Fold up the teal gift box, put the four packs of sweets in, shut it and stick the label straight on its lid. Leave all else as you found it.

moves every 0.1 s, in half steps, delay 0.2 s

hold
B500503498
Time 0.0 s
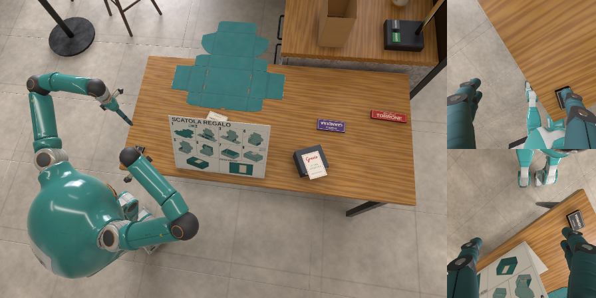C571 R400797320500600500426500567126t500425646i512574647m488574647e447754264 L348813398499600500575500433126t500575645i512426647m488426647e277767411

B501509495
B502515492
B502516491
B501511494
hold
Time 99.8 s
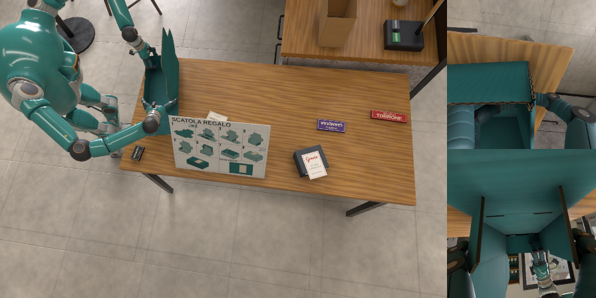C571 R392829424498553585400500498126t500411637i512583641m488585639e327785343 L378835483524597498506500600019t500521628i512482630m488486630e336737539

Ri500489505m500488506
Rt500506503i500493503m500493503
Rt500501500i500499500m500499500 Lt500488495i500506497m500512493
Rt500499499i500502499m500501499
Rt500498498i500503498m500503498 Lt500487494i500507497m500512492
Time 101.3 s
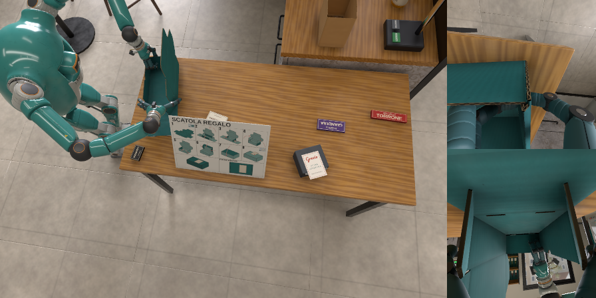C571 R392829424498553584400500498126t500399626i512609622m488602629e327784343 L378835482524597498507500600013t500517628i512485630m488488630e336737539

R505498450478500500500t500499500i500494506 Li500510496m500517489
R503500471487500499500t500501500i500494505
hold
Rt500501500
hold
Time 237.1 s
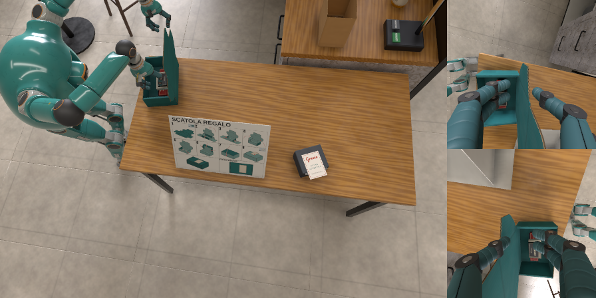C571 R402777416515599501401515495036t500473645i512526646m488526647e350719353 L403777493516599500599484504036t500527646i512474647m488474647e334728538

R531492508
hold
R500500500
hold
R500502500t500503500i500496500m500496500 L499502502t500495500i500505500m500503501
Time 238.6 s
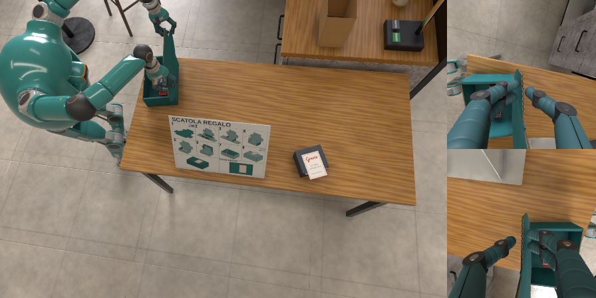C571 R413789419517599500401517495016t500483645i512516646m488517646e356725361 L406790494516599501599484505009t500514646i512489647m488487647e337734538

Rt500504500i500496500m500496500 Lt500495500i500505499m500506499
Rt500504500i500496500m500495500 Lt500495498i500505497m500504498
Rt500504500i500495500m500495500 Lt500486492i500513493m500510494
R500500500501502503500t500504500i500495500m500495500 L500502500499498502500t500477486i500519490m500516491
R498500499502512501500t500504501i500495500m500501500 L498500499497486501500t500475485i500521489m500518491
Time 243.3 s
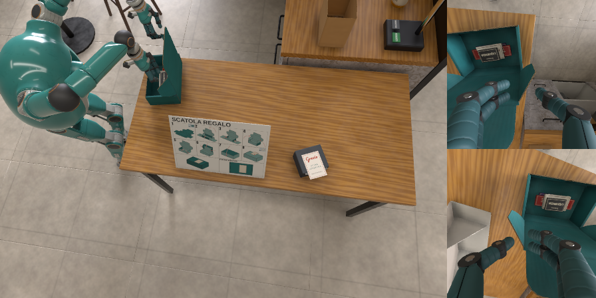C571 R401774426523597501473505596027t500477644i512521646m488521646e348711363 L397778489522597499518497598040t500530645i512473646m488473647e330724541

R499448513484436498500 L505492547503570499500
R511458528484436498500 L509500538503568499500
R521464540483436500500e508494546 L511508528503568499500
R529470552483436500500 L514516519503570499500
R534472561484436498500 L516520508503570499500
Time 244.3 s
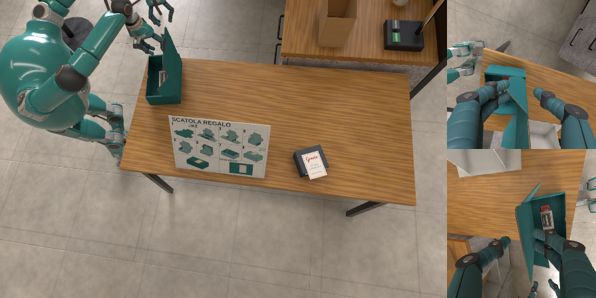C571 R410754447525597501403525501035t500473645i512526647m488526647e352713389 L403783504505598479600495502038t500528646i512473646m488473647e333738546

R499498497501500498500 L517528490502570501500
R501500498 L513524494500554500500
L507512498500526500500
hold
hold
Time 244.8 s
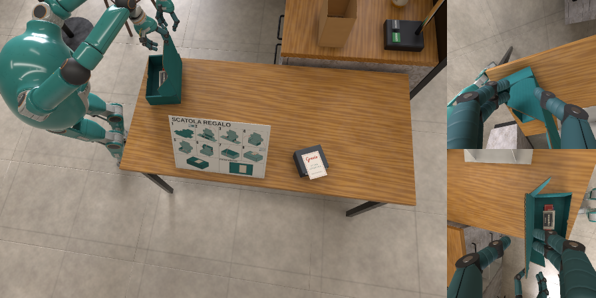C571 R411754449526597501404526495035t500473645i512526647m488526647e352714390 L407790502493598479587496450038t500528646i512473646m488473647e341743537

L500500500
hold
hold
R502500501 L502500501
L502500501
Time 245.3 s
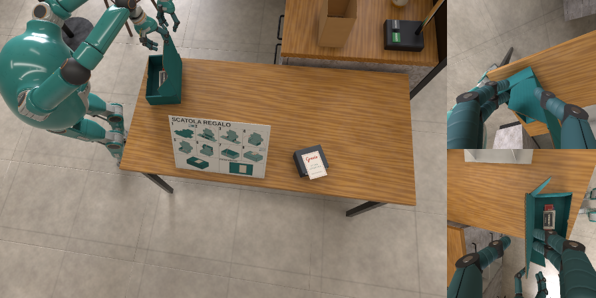C571 R411754450526597501404526495035t500473645i512526647m488526647e352714390 L407790502492598480585496448038t500528646i512473646m488473647e341743536

hold
hold
R501512503t500504500i500495500m500495500
R502526505500502500500
R504536506500504500500t500504500i500495500m500495500
R504540506500504500500t500504500i500495500m500495500
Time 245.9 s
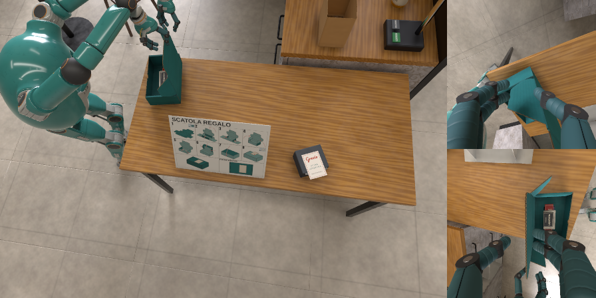C571 R411756450526597501404526496031t500475645i512524647m488524647e353715390 L407790502492598480585496448038t500528646i512473646m488473647e341743536

R503536503t500504500i500495500m500495500
R500524500t500504500i500495500m500495500
R500512500t500504500i500495500m500495500 L500500500
Rt500504500i500495500m500495500
Rt500504500i500495500m500495500
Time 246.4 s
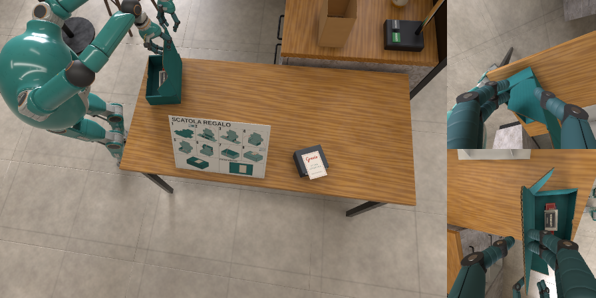C571 R412764451526597500403526498019t500481645i512517647m488517647e355717390 L407790502492598480585496448038t500528646i512473646m488473647e341743536

Rt500504500i500495500m500495500
Rt500504500i500495500m500495500
Rt500504500i500495500m500495500
Rt500504500i500494500m500494500
R498500499t500504501
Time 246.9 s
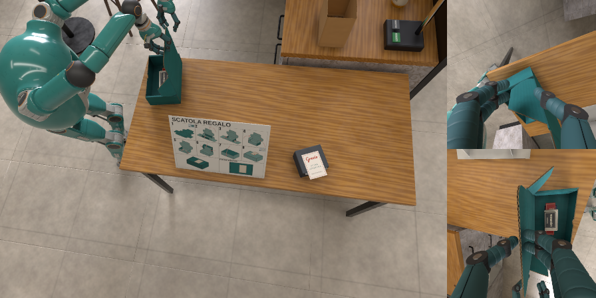C571 R412765451526597501403526498005t500487645i512509647m488509647e355717390 L407790502492598480585496448038t500528646i512473646m488473647e341743536

R492502499499500491500t500504498i500496498m500496498
R484504498500500483500t500514492i500490494m500490494
R473506498501500475500t500523486i500483490m500483490
R465508497500500468500t500525485i500482490m500482490
R462512498501500466500t500524486e472462472
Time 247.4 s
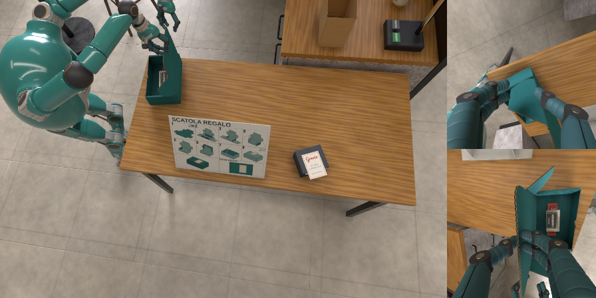C571 R409765451534594501406534498000t500490645i512506646m488506646e353714384 L407790502492598480585496448038t500528646i512473646m488473647e341743536

R462516498501500466500i500483491e473466481 Le496494500
R468524498501500466500
R475530497501500466500i500483492m500483492
R484538498501500466500 L502502501500500500500
R490546498498500467500
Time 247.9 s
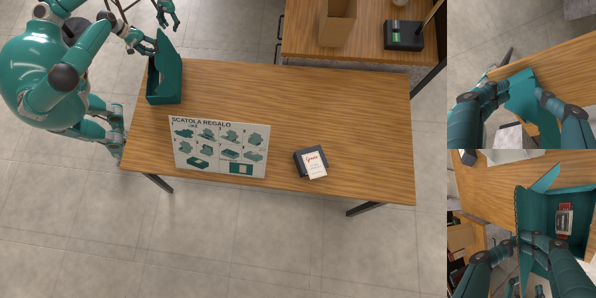C571 R401767451560580501420560498000t500490645i512505645m488505645e347706379 L407790502492598480585496448038t500528646i512473646m488473647e341742536

R494552498498500467500
R499550497500500468500e507510542
R503546499500500468500
R505542498501500466500
R509544499501500466500
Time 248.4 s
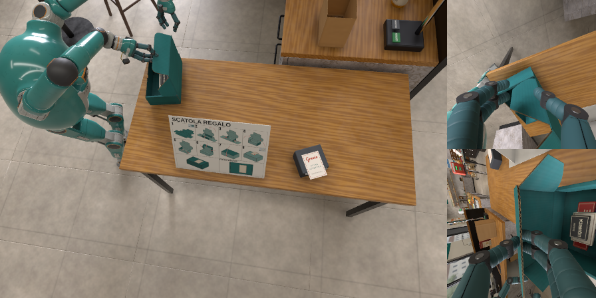C571 R397777451584554502446584499000t500491644i512505646m488505646e347706388 L407790503492598480585496448038t500528646i512473646m488473647e341742536

R511544500501500466500
R511540500498500471500t500522488i500481490m500482490
R511530500500500478500e511532543
R508518501501502487500e507520526
Re505512510
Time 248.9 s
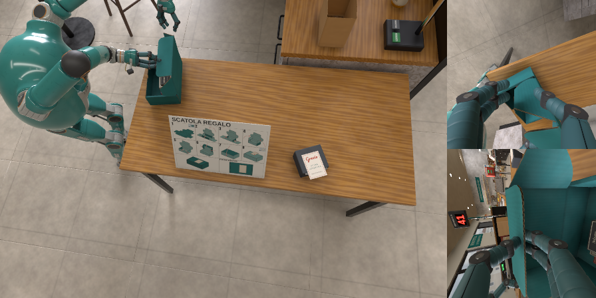C571 R399786451596529502471596499000t500492643i512506647m488506647e352715399 L407790502492598480585496448038t500528646i512473646m488473647e341742536

hold
hold
Rt500521489i500480489m500480489
Rt500516492i500485492m500485492
Rt500505498i500495498m500495498
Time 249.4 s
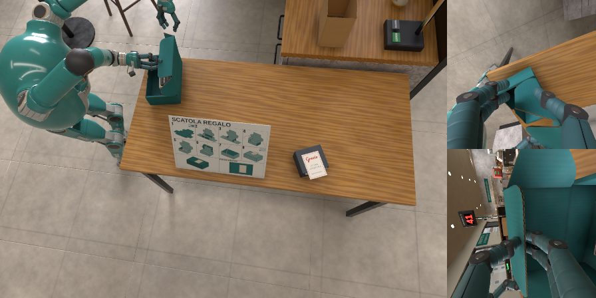C571 R400787451597523502477597500000t500492643i512506647m488506647e352717402 L407790502492598480585496448038t500528646i512473646m488473647e341742536

Rt500499500i500501500m500501500
Rt500498500i500502500m500502500
Rt500497500i500503500m500503500
Rt500497500i500504500m500504500
Rt500486501i500514500m500514500
Rt500478501i500517500m500518500
Rt500478500
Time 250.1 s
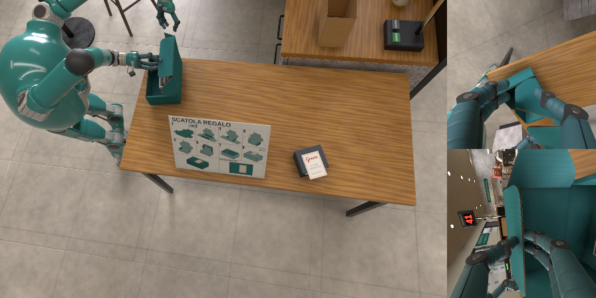C571 R400788451597524502476597500005t500487644i512510647m488510647e352717402 L407790502492598480585496448038t500528646i512473646m488473647e341742536

Rt500484500
R498500499499500502500
R484484498499500514500
R467466498500500528500t500502500
R455450495500500539500t500504500e467436437
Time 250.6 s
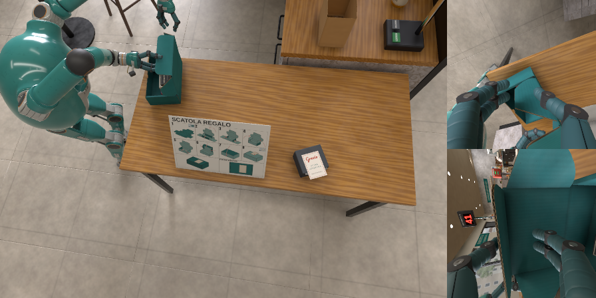C571 R400788451597524502476597500050t500459645i512526647m488527647e352717402 L407790502492598480585496448038t500528646i512473646m488473647e341742536

R451446487498500549500t500508500e461434420
R466454461500496549500t500508500
R485472430501490548500t500507500
R499486409501486541500t500506500
R506492403502486537500e470518353
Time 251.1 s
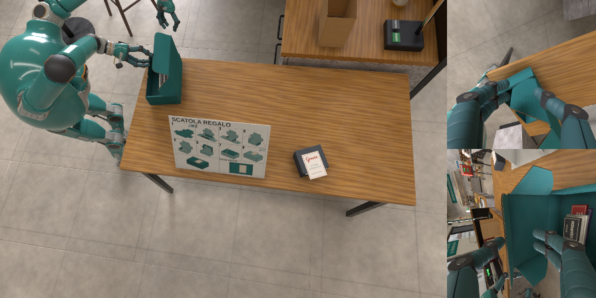C571 R389776447582557503443582498044t500466645i512527647m488527647e345703382 L407790503493598480585496448038t500528646i512473646m488473647e341742536

R507496402501486535500e463526365
R510498405501484537500e462536384
R523508419499480540500
R539520438498476544500
R556528466496470543500
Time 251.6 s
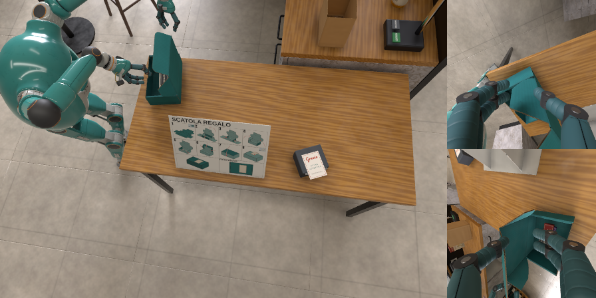C571 R390774422556582514419557489039t500471645i512527647m488527647e337708344 L407790502493598480585496448038t500528646i512473646m488473647e341742536

R565540489496468543500
R567544499496468543500
R566542500496468542500
R558538501499472534500
R543530504500478526500 L501502496
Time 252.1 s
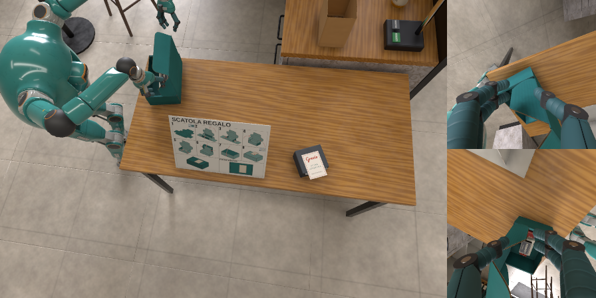C571 R404783413514597520409521465039t500471645i512527647m488527647e347720345 L407790503492598480585496448038t500528646i512473646m488473647e341742536

R523522518499488513500 L505510483
R506522533 L510520469500502500500
R499518545 L511524455501504498500
R497514552500500496500e508496533 L509522445
R492508553499500491500 L500514444500502494500
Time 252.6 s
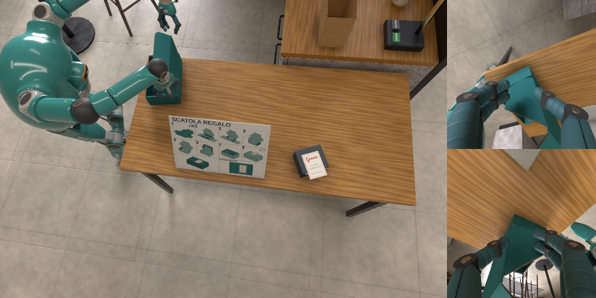C571 R412792418491598519413502450039t500471645i512527647m488527647e359731362 L409793498492598480585496447038t500528646i512473646m488473647e343744532

R487504549501502487500m500499499 L492506450500500489500
R477506536500502478500 L481504460499500480500
R472508523499500470500m500498499 L473504470500500472500
R468508511501500466500 L468508483500498468500
R465512501501500464500 L466512493499498465500
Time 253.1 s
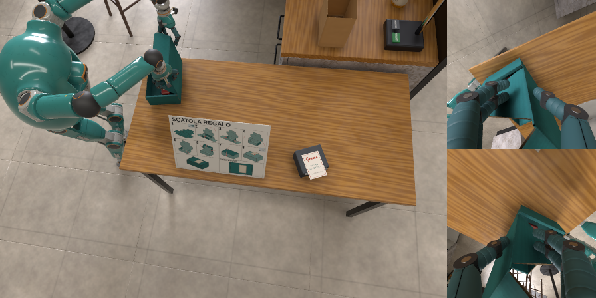C571 R410794429501598519414510450039t500471645i512527647m488528646e358727365 L408796486501598481583489446039t500528646i512473646m488472647e343743533

R466514499501500464500 L464514499499500463500m500502499
R466518499501500464500e472464485 L464516499499502463500
R468520498501500464500t500502501 L467518498501500464500e458492546
R468522498501500466500t500501500i500498499 L467522498501500464500
R470522499501500466500t500504499i500495499m500497500 L468522498501500464500
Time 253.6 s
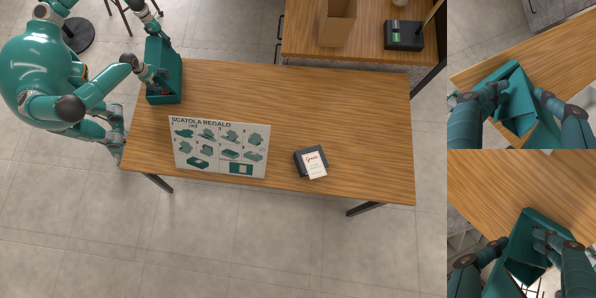C571 R401797430537591520424542451040t500470645i512527647m488527646e349716356 L399799484536591482574460446038t500528646i512473646m488473646e329741552

R472528500499500465500t500506499i500494499 L470528499501500466500m500501500
R476528501499500463500t500505499i500496499 L473528498499500465500
R478526502501500464500 L477528499499500465500
R484522502504500469500t500502500e526532517 L481524499502500468500t500499499
R488516502503500475500t500501500i500501501m500497500 L488518497501500477500
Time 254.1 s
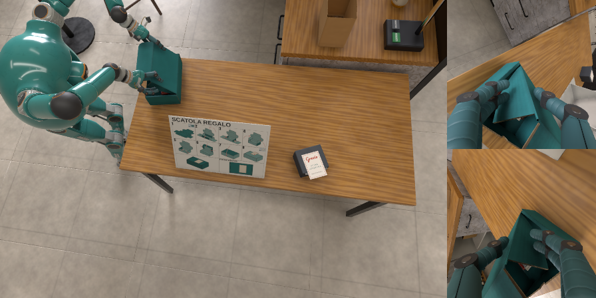C571 R393804430564574520441564450036t500472645i512521646m488528646e352718359 L391805483564574482557438446039t500529646i512473646m488473646e322747560

R493508502i500502501m500498500 L494510498499500487500m500501501
R499502502500500496500 L498502499
Rt500500499 Lt500498500i500502500m500502500
Ri500501500 Lt500495499i500504499m500504499
R503498497t500499500m500499500
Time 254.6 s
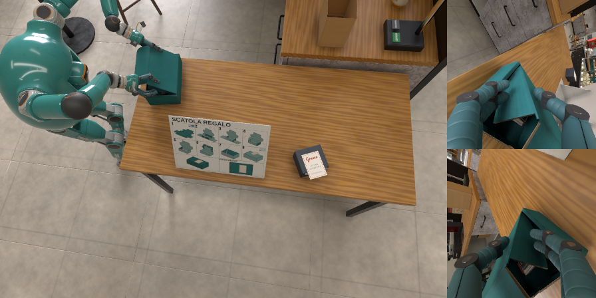C571 R391807431573564522451572451036t500472645i512522646m488528647e354722361 L389808483575564482547431445039t500529645i512473646m488473647e322752561

R502488477500504504500t500500501
R501476460500508511500m500501500 Lt500497500m500503500
R500468461503514525500t500498500i500502500m500502500e458460460 Lt500498500i500499501m500502500
R496466473506522539500t500496500i500506500m500504500e455450473 Lt500499500m500501500
R496464483508526546500t500488500i500516500m500512500
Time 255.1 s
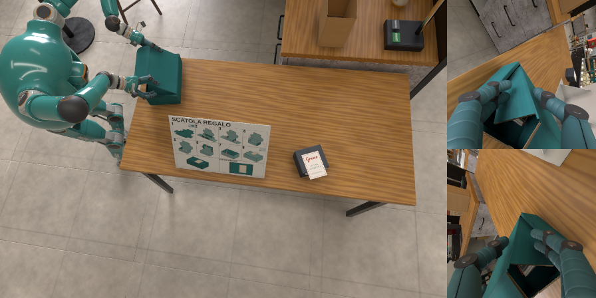C571 R391804426572567520447570452038t500471646i512523647m488529647e351720355 L389808483575564482547431445036t500528645i512476646m488474646e322752561

R494470489507528548500t500481500i500523500m500519500 Li500499500
R495468491507528548500t500476500i500526500m500523500
R494470493506526550500t500484499m500516499 Lt500499500
R493470495508526550500
R492470499507526548500
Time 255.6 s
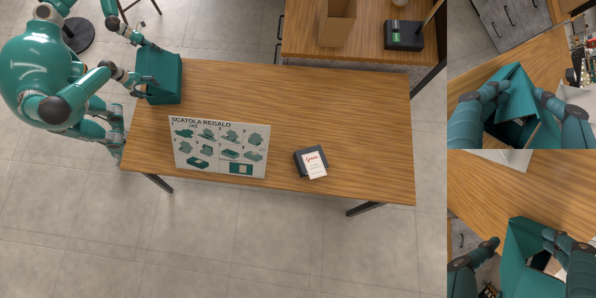C571 R389795421543589512415545472078t500452646i512546647m488547648e343710351 L389808483575564483547431445037t500529645i512475646m488474647e322751561

R494468515503526546500t500499500 Lm500500499
R494466536500524543500 Li500499500
R496470569494516526500
R499478594486506507500e525486611 Lm500501500
R501488606485500500500e519488626 Lt500497499i500501500m500502500
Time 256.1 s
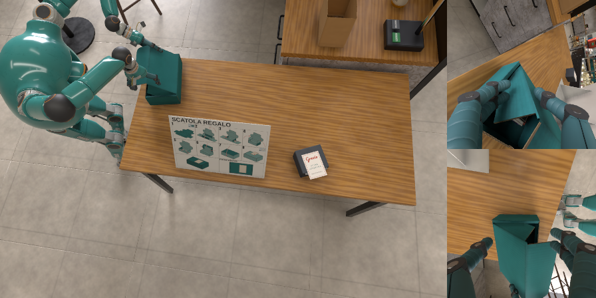C571 R387786424504599511400504496095t500443645i512555647m488556647e347712356 L389808483575564483547431445038t500529646i512474646m488473646e322751561

R502500604487500499500e513500619 Lt500496499i500502500m500503500
R499520594
R499538579498500499500
R499546551 Lt500497500m500502500
R499546523 L500498504t500498500i500499500m500501500
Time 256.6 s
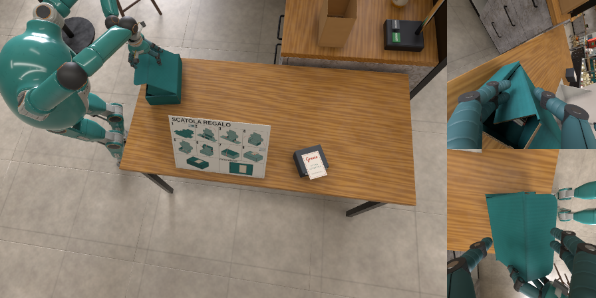C571 R386785450500600500400500498095t500443645i512555647m488556646e352712386 L389808483575564483547431445037t500528645i512475646m488473646e322752561

R502540507 L503488531496500509500
R500530500 L506478561492498520500t500499499
R500516500 L509476564486498531500t500499500i500499500e444452527
L512482550479498541500t500501500i500498500m500499500e462456515
L516484541475496546500
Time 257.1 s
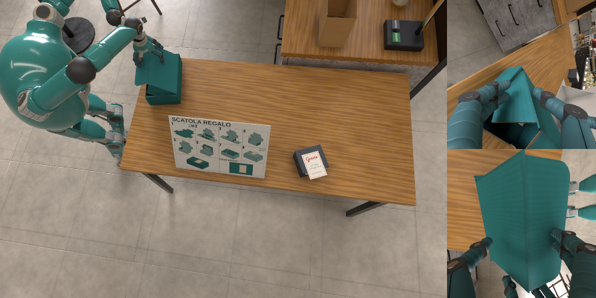C571 R386796458500600500400500498095t500443645i512555647m488556646e355718394 L390806489570569481552433448036t500527645i512475646m488474646e316748565

L515488538475496548500
L514488540477496547500
L515490534478500545500
L525496514485520526500
L536504491495542502500
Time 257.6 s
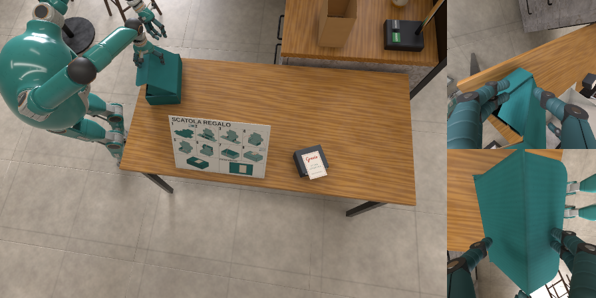C571 R386797458500600500400500498095t500443645i512555647m488556646e355718394 L393802502539586466578450463038t500528645i512473646m488473646e311742566

L544508481500552489500
Rm500499501 L547508480501554487500
L546508482501554486500
L546506482501554486500
L549508479501554486500
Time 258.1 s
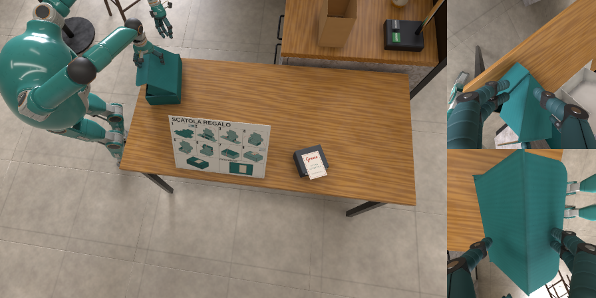C571 R386797458500600500400500498095t500443645i512555647m488556647e355718394 L402803501518586452564453440038t500528645i512473646m488473646e324749559

L553512469501552486500
L552520450500542489500
Rm500499500 L549526431501530492500
L544530421502516494500
L537532416
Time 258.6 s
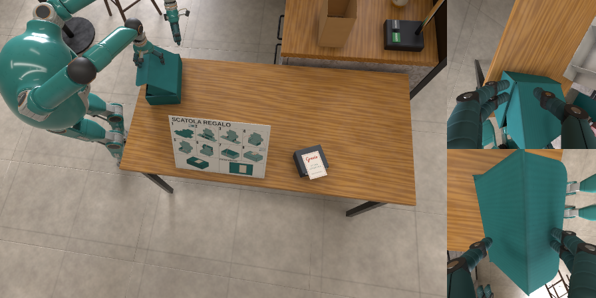C571 R386797458500600500400500498095t500443645i512555647m488556647e355718394 L415806492503584447523447418038t500528645i512473646m488473646e341757541

Rm500499499 L527536414
L519542415
L508548415
L497552419
L489546431
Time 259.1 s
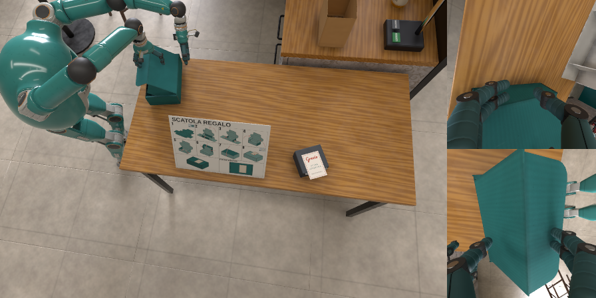C571 R386797458500600500400500498095t500443645i512555647m488555646e355718394 L424815469501585447516448416038t500528645i512473646m488473646e351763517

L483538444
Rm500500501 L480526464e497504507
L477514482
L485504494
hold
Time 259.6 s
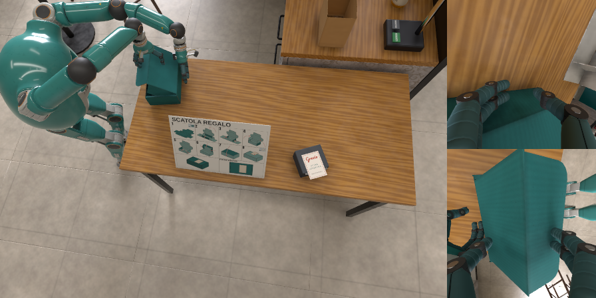C571 R386797458500600500400500498095t500443645i512555647m488556646e355718394 L421826452501585447516448416038t500528645i512473646m488473646e352768511

L498502499
hold
Rm500499500
R502506501
R505514504
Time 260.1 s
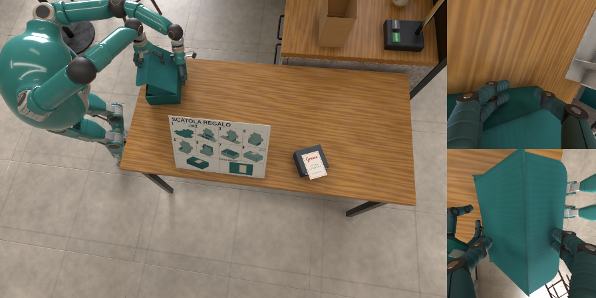C571 R386797458500600500400500498095t500443645i512556647m488556647e355718394 L419827452501585447516448416038t500528645i512473646m488473646e351767513

R509522506 Lm500500501
R512528507
R513530505
R514530503500500500500 Lm500501500
R514528501500500504500
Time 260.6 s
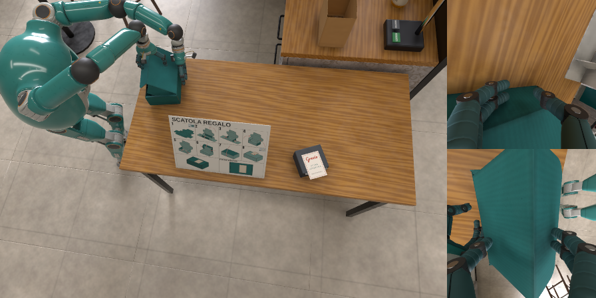C571 R388802459499600500400499498096t500443645i512556647m488556646e356721395 L419827452501585447516448416038t500528645i512473646m488472647e351767513

R515528500500500506500i500498500
R511530500m500497500
R504532500500500494500 Lm500501499
R498532499501500486500i500496501m500495501
R492530499501500481500i500495501
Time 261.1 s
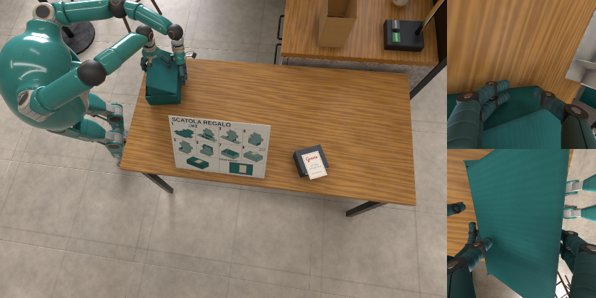C571 R391809459496600500400496498098t500443645i512558646m488558646e359727397 L419827452501585447516448416038t500528645i512473646m488473647e351767513

R490528498501500481500m500495501
R490524498500500483500i500495501m500495501
R494518498500500489500t500502501m500495501
hold
Rt500504501
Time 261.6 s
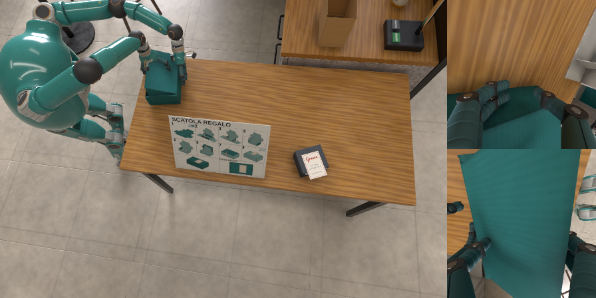C571 R389815459512599501401512497098t500441645i512556647m488556647e357724397 L419827452501585447516448416038t500528645i512473646m488474646e351767513

Ri500496500
Rt500500502i500501501m500500501 L502500501m500500501
Rt500493502i500508501m500508501 L514490514
Rt500492501i500510500m500509500 L527478530
R497504497498502510500t500493500i500508500m500508500 L530464550
R491502494498500516500i500503499m500507499 L521454566
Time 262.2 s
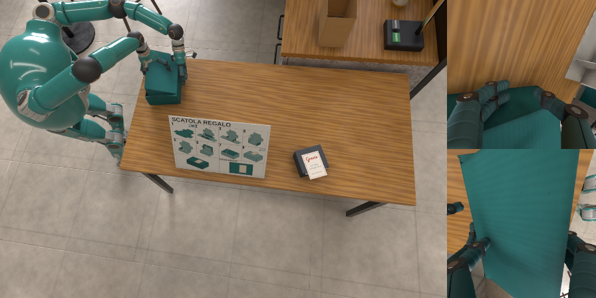C571 R389815459514599501401514498104t500438646i512560647m488559647e357723398 L420826453501585447516448416038t500528645i512473646m488473647e351767512

R490504494500500517500m500505499 L513448576
R490512494500500517500t500502500m500500499 L506448578499498502500
R490520494 L497454578500490504500
R493524495t500508502m500498500 L488460579502480505500
R493506495497502507500t500510503 L478468582503468510500
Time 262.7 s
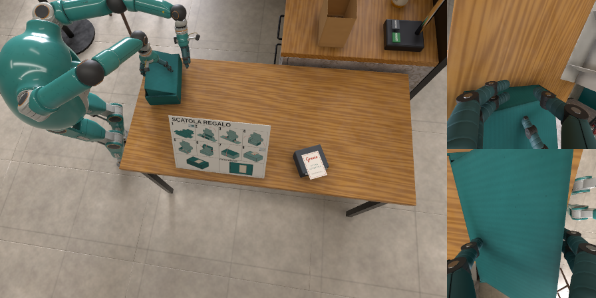C571 R388815459503600501400503497123t500426644i512566647m488567647e358726396 L425814470502585447517447417038t500528645i512473646m488473647e351762516

R493480495t500511503e496490499 L471474579502460512500
R478464496t500511503e488472493 L465476577502456512500e451464592
R456460498t500506501 L462476573503454514500e448462576
R438468499t500499500 L464474574503454514500
R428492497t500496499 L465484572503456514500
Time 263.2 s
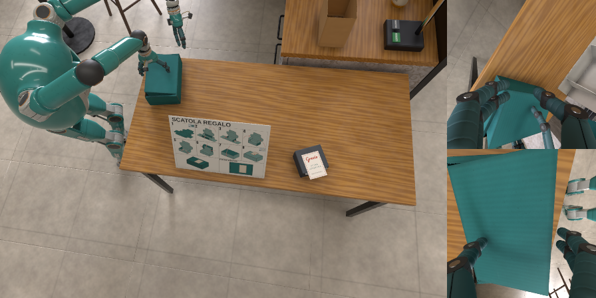C571 R385813458500600500400500498113t500436646i512566646m488566646e358724396 L418806492510586451546452425038t500528645i512473646m488473647e340754541

R436508498 L472484564502462512500
R449524499500500500500 L478486549501470509500
R468536498 L487494527502482507500
R487538499 L496498509501494503500
R498534499t500503501 L500502500
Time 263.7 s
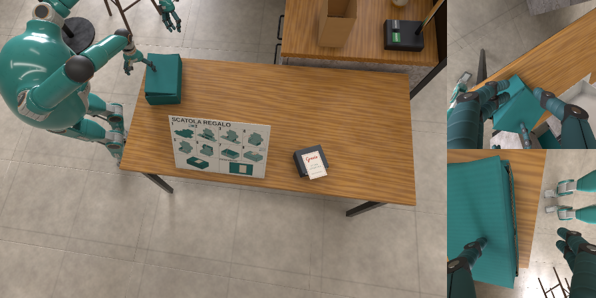C571 R368812458501600500400501498117t500431645i512566646m488566646e354716395 L409800511519589458576460449038t500528645i512473646m488473647e327746556

R501524498
R500514500t500504501
hold
Rt500504501
hold
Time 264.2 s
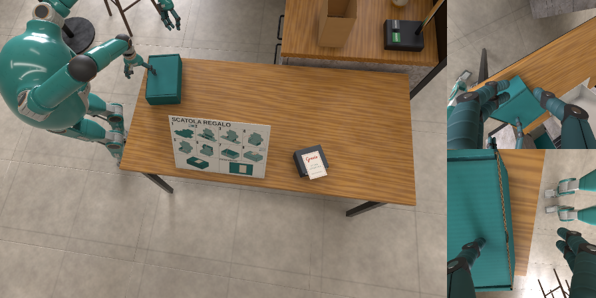C571 R367818458501600500400501498117t500432645i512566646m488566646e355719397 L409800511519589459577461450038t500528645i512473646m488473647e327746556

R498502499
Rt500505501
R498498499t500506501i500496500m500496500 L498500499500498500500t500497500i500503500m500505499
R500478500t500513501i500488500m500488500 L476500495503492503500t500495500i500505500m500506499
R500454500499498502500t500512500i500488500m500488500 L450498491510482508500
R506436496506484496500i500488500m500488500 L424494485512472513500t500495500i500504500m500505500
R513436490511468489500t500504500i500488500m500488500 L407494480515466517500t500496500i500504500m500504500
